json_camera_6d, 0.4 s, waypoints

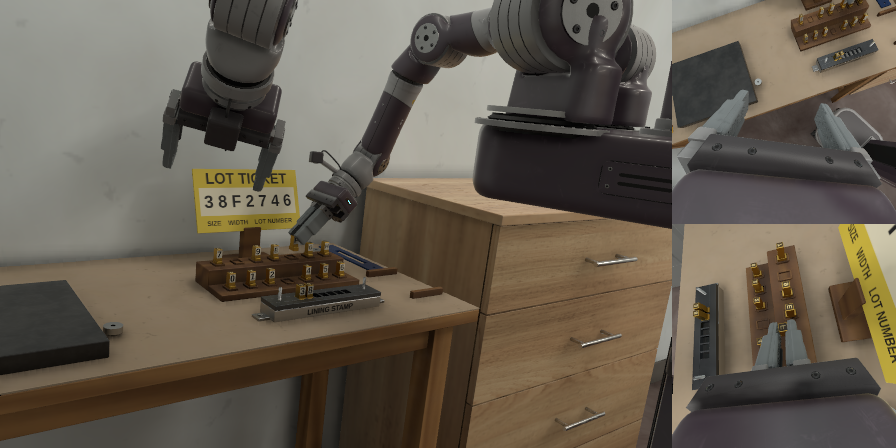R -72 21 1200, -65 72 -26, -56 -23 79, 12. L -139 -69 698, -30 56 77, 95 24 19, 94. Base. Camera 1147, 10 -97 -21
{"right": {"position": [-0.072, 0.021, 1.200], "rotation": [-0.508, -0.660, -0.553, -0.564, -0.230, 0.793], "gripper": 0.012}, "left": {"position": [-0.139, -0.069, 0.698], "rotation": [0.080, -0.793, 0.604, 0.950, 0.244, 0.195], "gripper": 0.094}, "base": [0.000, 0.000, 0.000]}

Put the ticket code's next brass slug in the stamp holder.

{"right": {"position": [-0.038, 0.049, 1.079], "rotation": [-0.508, -0.661, -0.553, -0.567, -0.227, 0.792], "gripper": 0.000}, "left": {"position": [-0.139, -0.068, 0.698], "rotation": [0.080, -0.793, 0.604, 0.950, 0.244, 0.195], "gripper": 0.094}, "base": [0.000, 0.000, 0.000]}
